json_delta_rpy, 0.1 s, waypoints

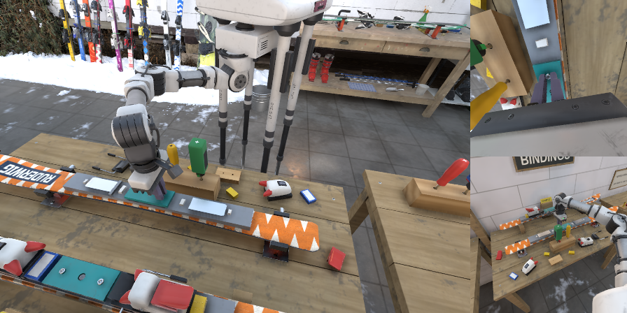R 807 155 114, -7 0 -100, 91 40 -6, 9. Base. Camera 1003 531 604, -61 -41 -67, -58 82 3

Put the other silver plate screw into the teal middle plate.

{"arm": {"position": {"x": 0.4, "y": -0.3, "z": -4.0}, "rotation": {"roll": -0.2, "pitch": -0.3, "yaw": 0.0}, "grip": 0.00}, "base": {"forward": -0.1, "left": 0.4, "turn_left": 0.0}}
